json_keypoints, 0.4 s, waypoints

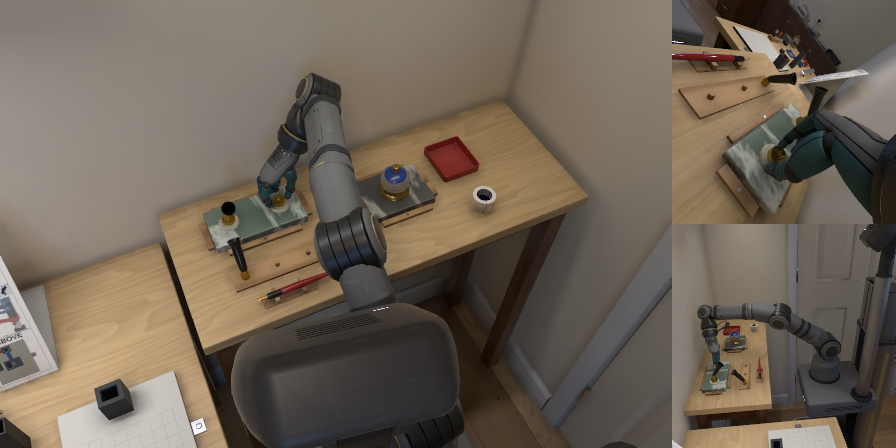R 539 32 41, 0 0 -100, -18 98 0, 13, tips 12 21 105, 13 58 106, 6 37 62. Base. Camera -182 220 941, 55 -23 -80, -41 -91 -2
{"arm": {"points": [538.9, 31.9, 160.7, 542.5, 15.3, 40.8, 536.5, 47.9, 40.6], "thumb": [12.4, 21.5, 104.8], "index": [12.7, 57.9, 105.5], "middle": [5.6, 36.5, 62.2]}, "base": [0.0, 0.0, 0.000]}

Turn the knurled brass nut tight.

{"arm": {"points": [539.4, 32.7, 160.8, 537.8, 22.4, 40.8, 541.8, 42.0, 40.7], "thumb": [13.3, 31.5, 102.5], "index": [13.6, 48.3, 103.2], "middle": [5.6, 36.5, 59.7]}, "base": [0.1, 0.0, 0.000]}
